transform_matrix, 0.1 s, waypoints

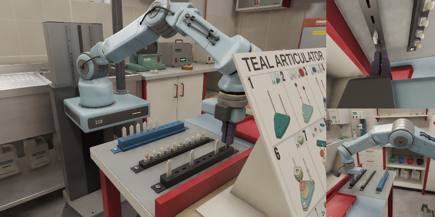R 716 77 45, 0 0 -100, -100 1 0, 3. Base. Camera 997 -347 283, -75 58 -32, 61 79 1
matrix: -0.006 -1.000 -0.002 0.716 -1.000 0.006 -0.004 0.077 0.004 0.002 -1.000 0.045; gripper: 0.003
base: 0.000 0.000 0.000

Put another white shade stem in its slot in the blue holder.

matrix: 0.002 -1.000 0.004 0.715 -1.000 -0.002 0.003 0.077 -0.003 -0.004 -1.000 0.045; gripper: 0.000
